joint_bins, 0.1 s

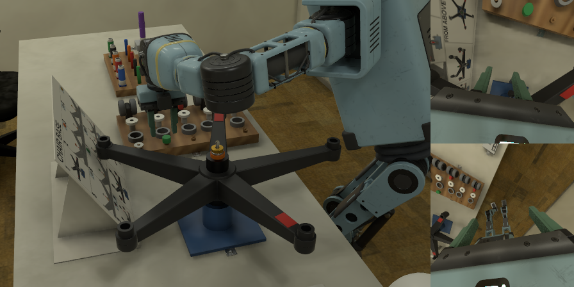R joints 139 35 -73 102 -61 115 -103, 402 -159 455, 0 0 -100, 0 -100 0, 110. L joints 105 80 -90 114 86 -84 -8, 407 431 128, -1 0 -100, -66 -75 1, 44. Torso joints 434. Base. Camera -319 1386 803, 44 -73 -52, -86 -51 0

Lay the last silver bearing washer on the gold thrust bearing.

128 128 128 128 128 128 128 255 125 115 128 115 126 131 128 101 128 128 128 128
